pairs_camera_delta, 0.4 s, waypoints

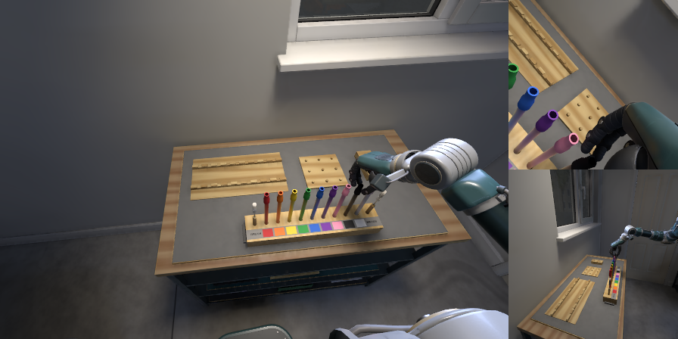R 283 44 604, 5 63 77, -35 -71 61, 16, tips 15 32 124, 24 62 125, 6 62 125, -10 41 66, -22 39 60. Base. Head -10 52. Camera 716, 0 -61 -79

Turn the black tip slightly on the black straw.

position x=+1 y=+1 z=-1 rotation rx=-0.4 ry=+0.1 rz=+0.7 grip=-5 thumb thumb_x=+0 thumb_y=+3 thumb_z=+0 index index_x=+0 index_y=-4 index_z=+0 middle middle_x=+0 middle_y=-3 middle_z=+0 ring ring_x=+0 ring_y=+0 ring_z=+0 little little_x=+0 little_y=+0 little_z=+0 | base forward=+0 left=+0 turn_left=+0.0
